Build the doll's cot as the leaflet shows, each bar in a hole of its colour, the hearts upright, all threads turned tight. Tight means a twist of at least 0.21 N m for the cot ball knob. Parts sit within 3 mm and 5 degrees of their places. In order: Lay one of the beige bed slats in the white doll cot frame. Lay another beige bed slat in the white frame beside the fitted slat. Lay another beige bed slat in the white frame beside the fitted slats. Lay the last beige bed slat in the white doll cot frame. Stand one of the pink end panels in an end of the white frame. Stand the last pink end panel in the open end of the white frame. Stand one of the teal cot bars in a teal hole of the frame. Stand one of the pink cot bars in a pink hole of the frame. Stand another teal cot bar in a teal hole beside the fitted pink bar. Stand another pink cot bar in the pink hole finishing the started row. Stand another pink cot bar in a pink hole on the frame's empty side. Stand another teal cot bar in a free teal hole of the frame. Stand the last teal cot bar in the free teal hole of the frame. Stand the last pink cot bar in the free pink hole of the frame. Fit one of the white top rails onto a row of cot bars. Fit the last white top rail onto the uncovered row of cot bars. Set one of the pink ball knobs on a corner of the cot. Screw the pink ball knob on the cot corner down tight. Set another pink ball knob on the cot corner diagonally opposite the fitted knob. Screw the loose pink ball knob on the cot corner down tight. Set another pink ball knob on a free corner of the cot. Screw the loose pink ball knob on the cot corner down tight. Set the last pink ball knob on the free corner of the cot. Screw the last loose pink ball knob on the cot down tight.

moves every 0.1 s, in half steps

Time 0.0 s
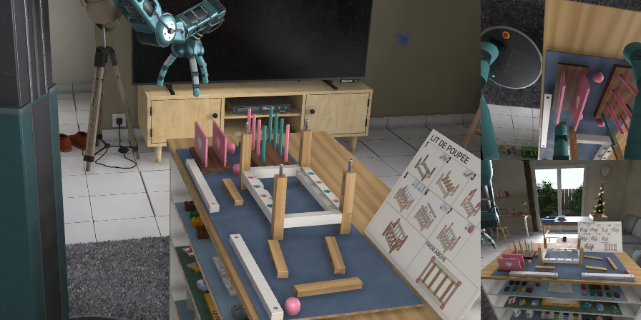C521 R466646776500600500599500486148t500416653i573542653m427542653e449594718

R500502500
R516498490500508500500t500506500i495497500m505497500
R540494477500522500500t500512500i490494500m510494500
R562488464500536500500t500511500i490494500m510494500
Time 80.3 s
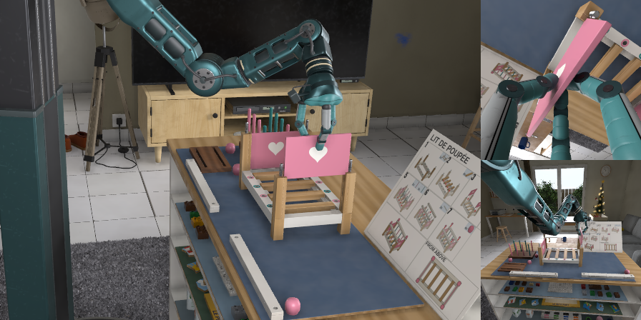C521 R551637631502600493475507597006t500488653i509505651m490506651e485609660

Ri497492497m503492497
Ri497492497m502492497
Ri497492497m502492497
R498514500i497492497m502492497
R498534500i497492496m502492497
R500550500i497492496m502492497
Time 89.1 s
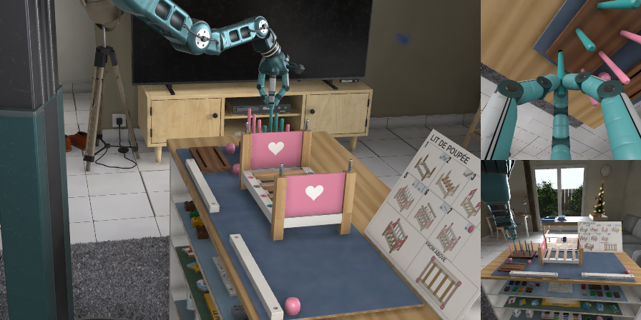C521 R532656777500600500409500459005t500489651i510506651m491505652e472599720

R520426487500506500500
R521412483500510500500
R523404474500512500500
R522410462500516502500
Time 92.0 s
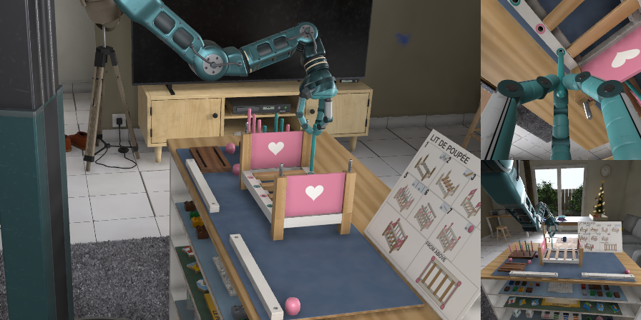C521 R556650693500600501443499582005t500489652i510506652m491505652e485607688

hold
R500506500
R500508500
R500510500
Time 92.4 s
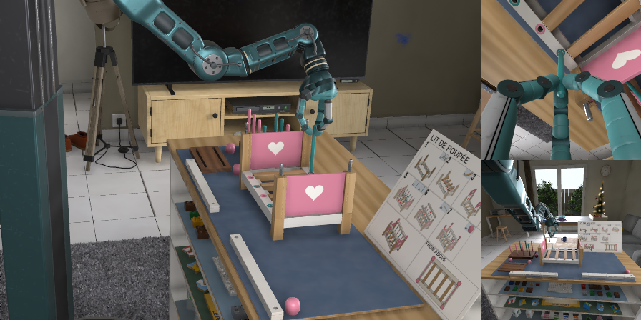C521 R556651693500600501443499582005t500489652i510506652m491505652e485607688

R500510500
R500512500
R502514500
R500520500
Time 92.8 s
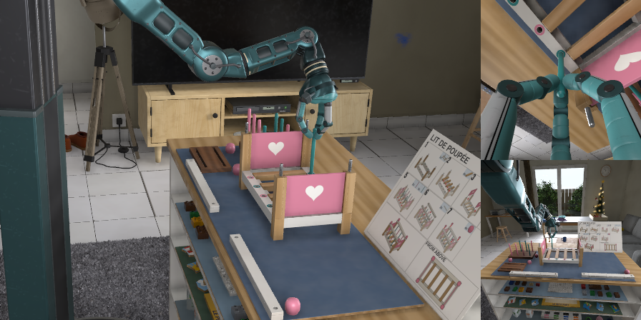C521 R557654693500600501443499582005t500489652i510506652m491505652e485607688

R500526500
R500522500
R502512500
hold
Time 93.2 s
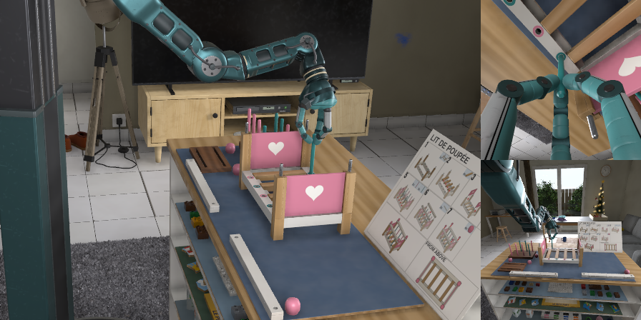C521 R557657693500600501443499582005t500489652i510506652m491505651e484608687

hold
Rt500506497i492495495m508496495
Rt500502499i497498499m503499499
Rt500499500i501500500m499500500
Rt500499500i501501500m499501500
Rt500498500i502501500m498501500
Rt500498500i502501500m498501500
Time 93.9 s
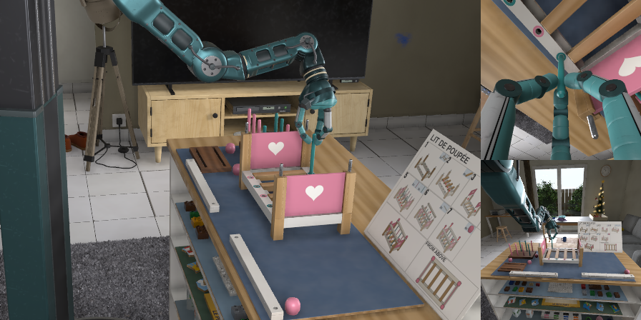C521 R556657693500600501443499582009t500487652i512507652m490506652e484608687

Rt500494500i505503500m494503500
Rt500493500i505503500m493504500
hold
Rt500497501i503502501
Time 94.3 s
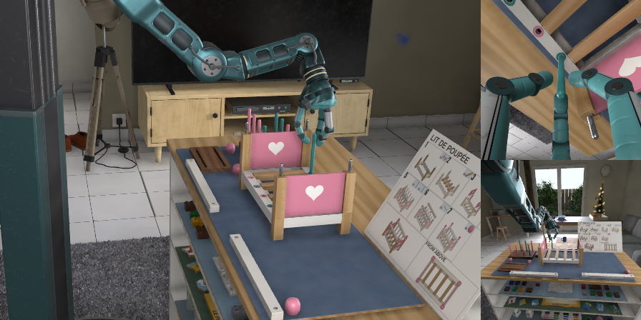C521 R557657693500600501443499582023t500480652i517510652m483510652e484608687

R500498500m498501501
R500482500
R498462502t500499500
R492440508
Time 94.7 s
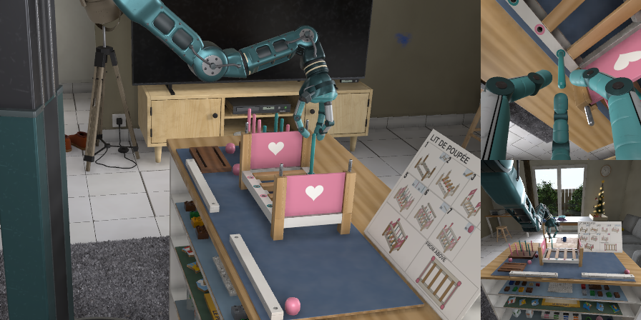C521 R556651693500600501443499582026t500479653i518511653m481511653e485607688

R484430520500498500500
R469450548500494500500
R455478573500490502500
R449496587498486502500
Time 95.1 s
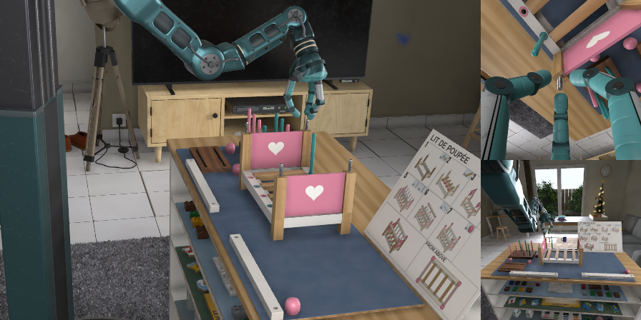C521 R549641705500600501439499579026t500478653i518511653m481511653e482608692

R450502589498486500500
R450504589500486500500
R450506589500486500500
R452504588500486500500
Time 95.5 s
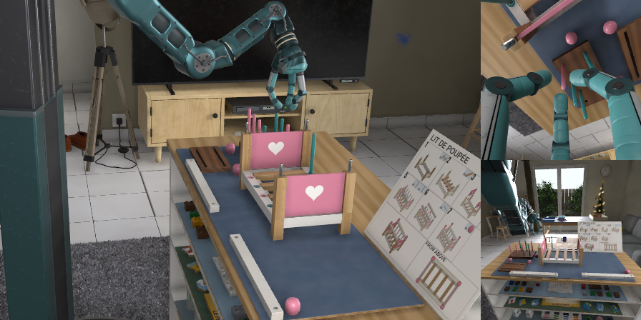C521 R538642725500600500431500572026t500478653i518511653m481511653e475610702

R452504588500486502500
R452504590502486502500
R450508589502486500500
R451518586500486500500
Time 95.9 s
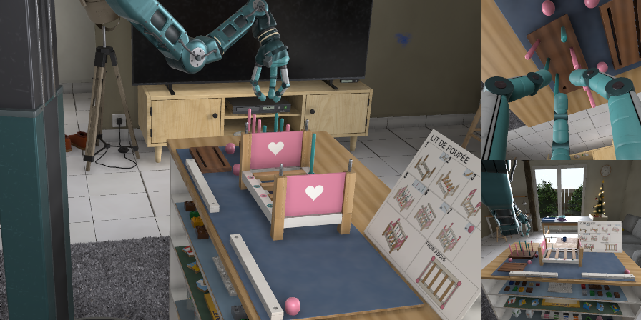C521 R527643744500600500423500564026t500478653i518511653m481511653e470609711

R454532582500488500500
R462554570500490500500
R469570556500492500500
R481572535502494500500
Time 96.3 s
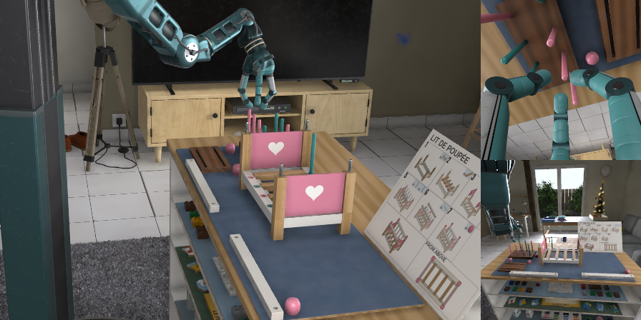C521 R519655758500600499419501558026t500478653i518511653m481511653e464607717

R491564516
R497552505
R500538502
R502524500
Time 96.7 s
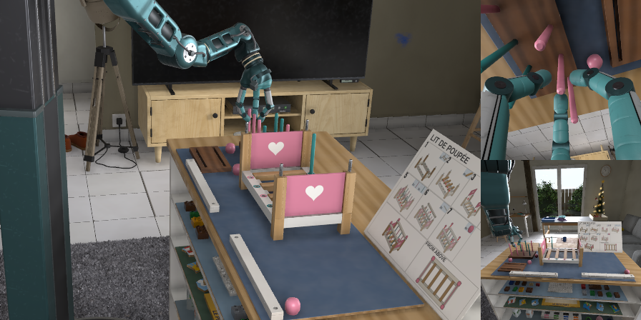C521 R518665759500600500418500558026t500478653i518511653m481511653e463608718

R502512500
hold
R500502500
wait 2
Rt500506500i495497500m505497500
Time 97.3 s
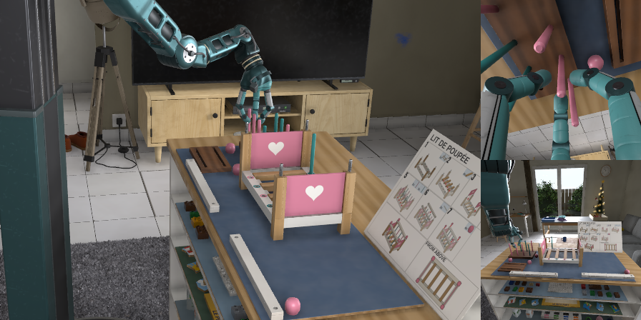C521 R518666759500600500418500558026t500479653i518511653m482511653e463608717

Rt500511500m509495500
Rt500505500i495497500m505497500
Rt500505500i495497500m505497500
Rt500502499i497498499m503498499
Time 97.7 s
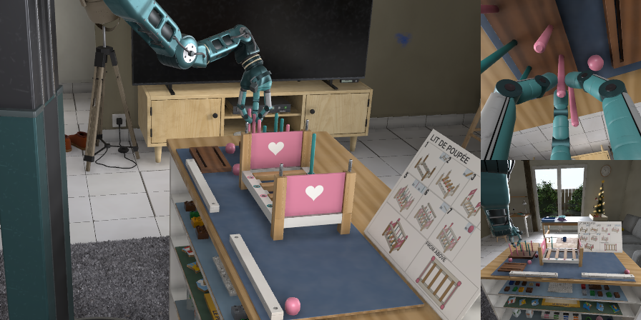C521 R518666759500600500418500558012t500486653i513507653m488507653e463608717

Rt500506497i494496496m507496496
Rt500501499i498499499m502499499
Rt500504498i494497497m506497497
Rt500507497i490494495m510494495
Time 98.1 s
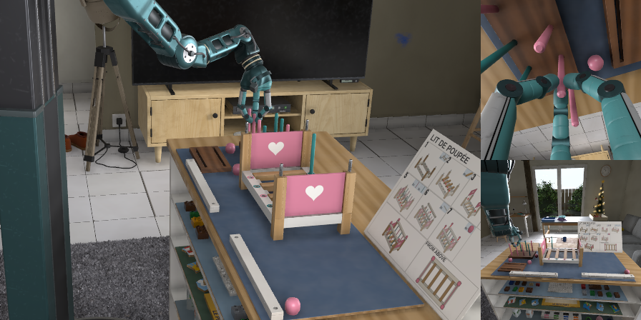C521 R518666759500600500418500558007t500489652i511506652m490506652e463608717

Rt500509496i488493493m512493493
R500494500
R500480500
R500472500
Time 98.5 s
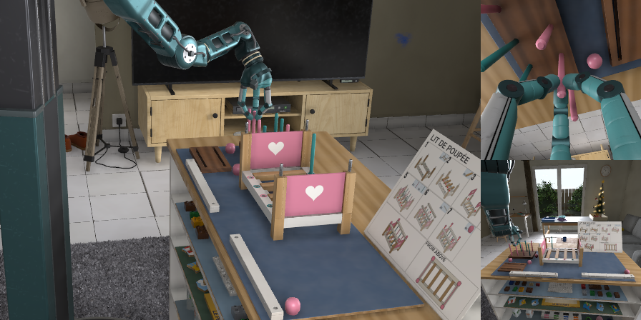C521 R518663759500600500418500558005t500490652i510506652m491505652e463608717

R500470500
R500478500
R500490500
R502498500
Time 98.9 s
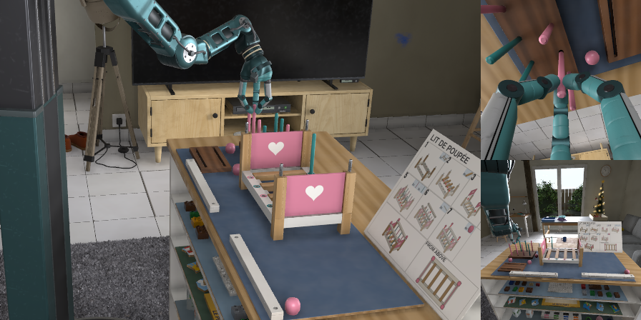C521 R518658759500600500418500558005t500490652i510506652m491505652e463608717

R502500500
hold
hold
R506480489503500497500
R515454476505500495500
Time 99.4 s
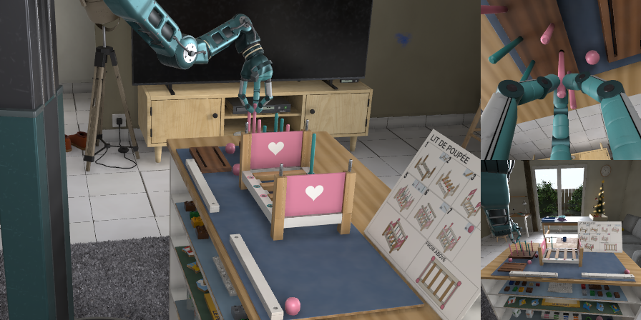C521 R519656758501600501418500558005t500490652i510506652m491505652e463609717

R521432463508500490500
R525418456510500488500
R526412451510500488500
R528414451508500488500
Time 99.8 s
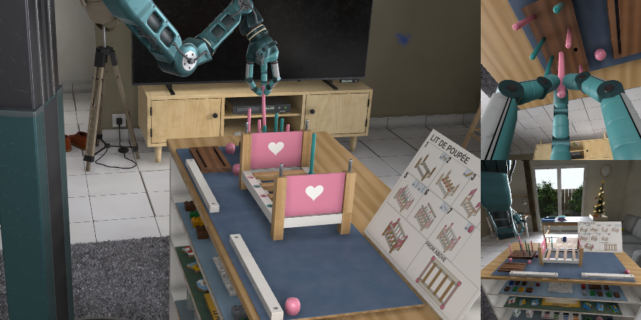C521 R524639750510599508419503558005t500490652i510506652m491505652e464612711

R528420443507502486500
R526428433507504486500
R523446419505506487500
R523464407503510487500
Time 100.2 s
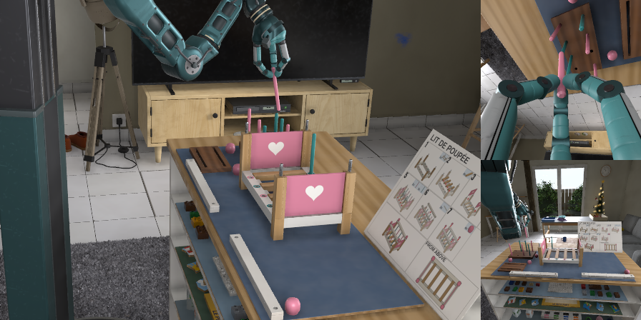C521 R530624738519597513420507560005t500490652i510506652m491505652e468613706

R519486400500512492500
R515504399497512497500
R512514397496512501500
R512518397493512506500
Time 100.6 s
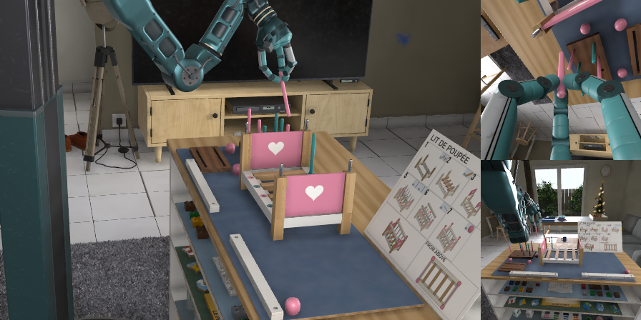C521 R534621716525596511426511566005t500490652i510506652m491505652e468618695

R516520396493514508500
R521524399494514510500
R531536409494514511500
R547548422495514513500
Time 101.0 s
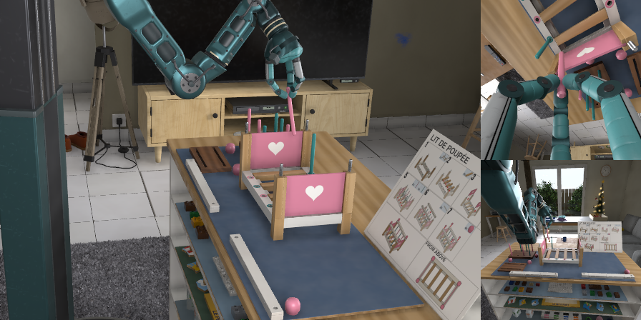C521 R538627691518598504433509574005t500490652i510506652m491505652e471619685

R563558441497514515500
R573566460497512515500
R576570473497512513500
R573568480499512513500
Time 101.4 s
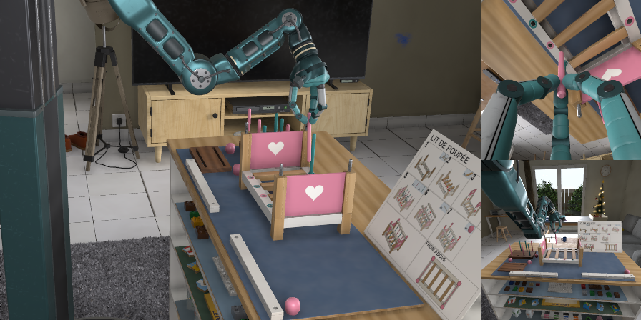C521 R553641680506600501440503580005t500490652i510506652m491505652e480613681

R551556489500508510500
R527542494499504506500
R510526500
R504510501
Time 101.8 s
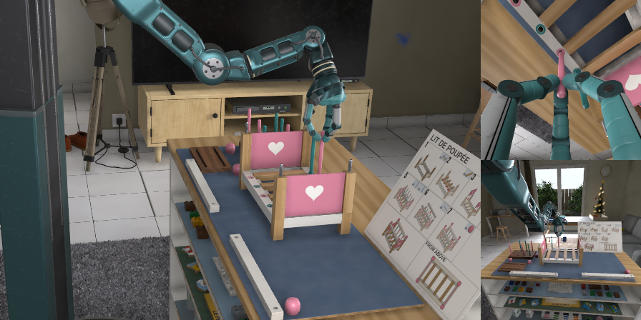C521 R560650678500600501443500582005t500490652i510506652m491505652e486607680

R500504502500500500500
hold
hold
hold
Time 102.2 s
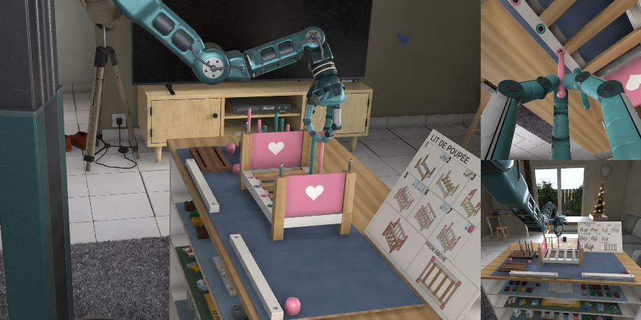C521 R560650679500600501443500582005t500490652i510506652m491505652e487607680

R502506500
R502510502
R500510502
R500510500
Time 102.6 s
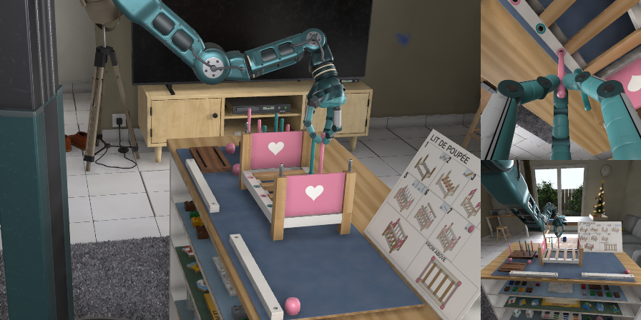C521 R560651679500600501443500582005t500490652i510506652m491505652e487607681

R500512500
R500516500
R500522500
R500524500
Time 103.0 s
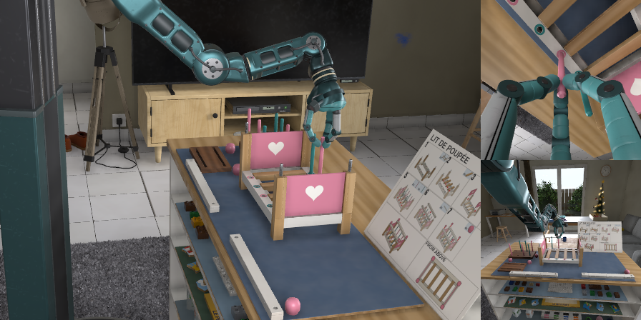C521 R560654679500600501443500582005t500490652i510506652m491505652e486608680

R500520500
R502512500
hold
hold
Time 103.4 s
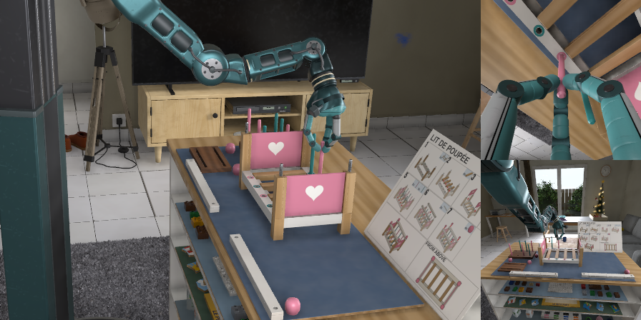C521 R560657679500600501443500582005t500490651i510506652m491505652e486608680

R500504500
hold
Rt500506497i492495496m509495495
Rt500502499i497498499m503498499
Rt500499500i501500500m499500500
Rt500499500i501501500m499501500
Rt500498500i502501500m498501500
Rt500498500i502501500m498501500
Rt500494500i505503500m495503500
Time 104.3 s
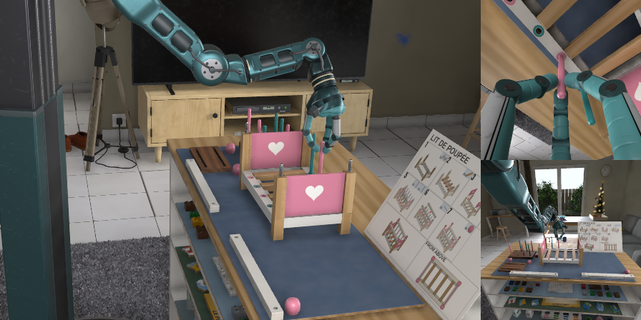C521 R560657679500600501443500582010t500487652i512507652m489507652e486608680

Rt500493500i505503500m493504500
Rt500494500i505503500
hold
R500498500
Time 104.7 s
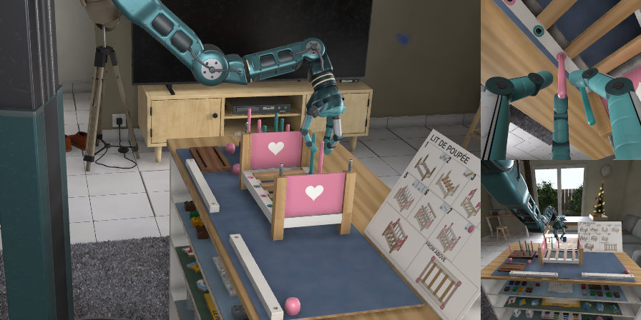C521 R560657679500600501443500582023t500480652i517510652m483510652e486608680

R500482500t500499500
R500462502
R498440511
R493430526500494500500
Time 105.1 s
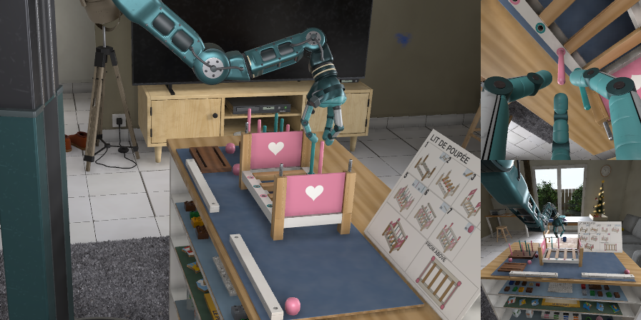C521 R560651679500600501443500582026t500479652i518511652m482511652e487607681

R485448554500480500500
R479476582498466500500
R476496597498458500500
R477502599500456500500
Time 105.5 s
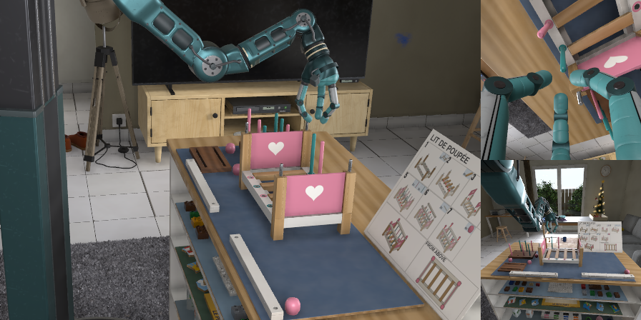C521 R556641695501600500426501568026t500479652i518511652m482511652e484608688

R477504599500454502500
R477506599500454502500
R477506599502454500500
R477506599502454500500
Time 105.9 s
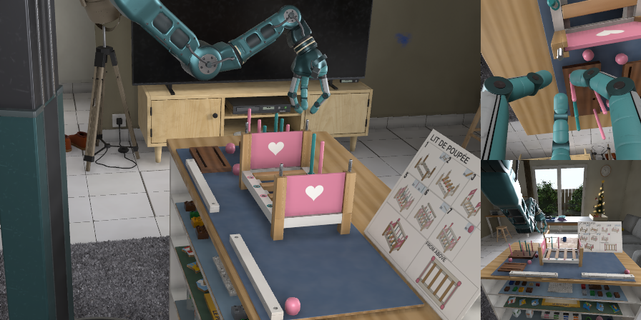C521 R552642714500600500409500542026t500479652i518511652m482511652e480609696

R477504599500454500500
R476506597500456500500
R473516594502460500500
R470530588502464500500
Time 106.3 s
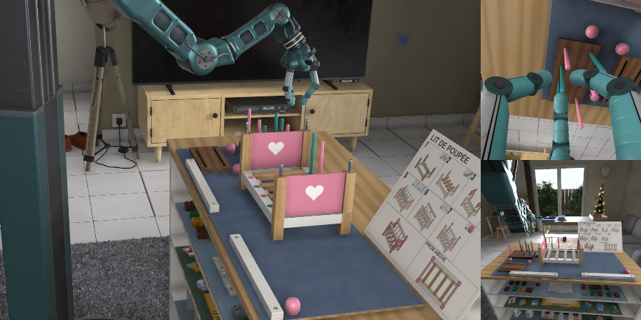C521 R546644738500600500400500506026t500479652i518511652m482511652e476608704

R468554568500474500500
R469572548500484500500
R477574527
R488566513502498500500
